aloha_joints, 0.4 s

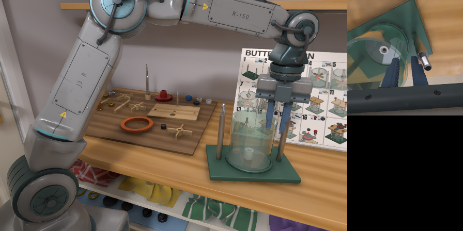R joints 41 27 -35 80 14 78 -64, 289 -483 129, -1 0 -100, -19 -98 1, 20. Torso joints 394. Base. Camera -259 -333 390, 89 17 -42, 19 -98 0
[0.709, 0.463, -0.606, 1.400, 0.250, 1.357, -1.124, 0.18, 0.394, 0.000, 0.000, 0.000]

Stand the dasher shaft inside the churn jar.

[0.670, 0.373, -0.602, 1.330, 0.235, 1.481, -1.061, 0.23, 0.394, 0.000, 0.000, 0.000]
